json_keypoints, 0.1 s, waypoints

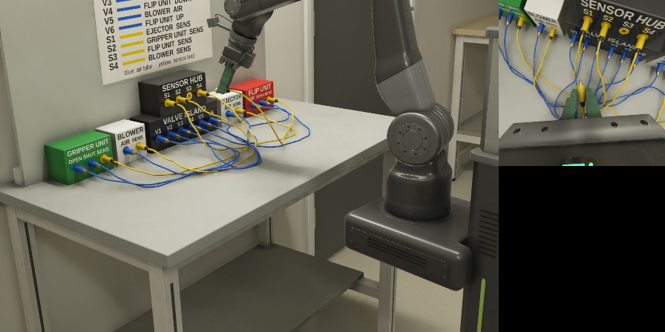R 576 117 178, 34 22 -91, 54 -84 0, 12. Base. Camera -733 1213 589, 70 -63 -35, -68 -73 -4
{"arm": {"points": [534.9, 90.9, 287.3, 567.0, 131.1, 177.7, 584.4, 103.8, 177.5]}, "base": [0.0, 0.0, 0.000]}

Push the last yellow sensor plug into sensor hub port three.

{"arm": {"points": [587.9, 76.1, 270.6, 632.9, 98.2, 161.1, 637.9, 78.6, 161.0]}, "base": [0.2, -0.1, 0.000]}
